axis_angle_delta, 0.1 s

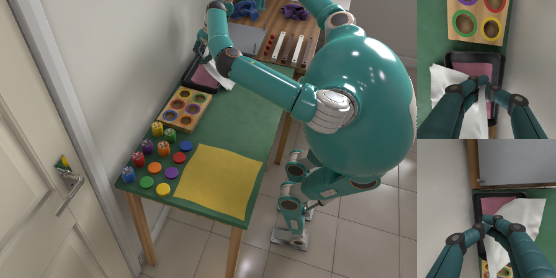R 592 -309 161, 25 1 -97, -97 -1 -25, 0, tips 0 0 144, 12 1 146, -12 3 146. L 591 -109 133, 24 0 -97, 97 0 24, 0, tips 0 0 143, 12 -4 147, -12 -4 147. Base. Camera 181 1010 1009, 21 -62 -76, -94 -33 1

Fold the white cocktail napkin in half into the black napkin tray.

right position: 1.4 0.0 -0.6; rotation: -0.37 -0.93 0.05 0.9; thumb: 0.0 2.9 -2.2; index: 0.0 -2.4 -1.5; middle: 0.0 -2.4 -1.5
left position: 1.4 0.0 -0.6; rotation: -0.15 -0.99 -0.04 1.1; thumb: 0.0 -2.6 -1.9; index: 0.0 2.5 -1.5; middle: 0.0 2.7 -1.7
base: 0.0 0.0 0.0
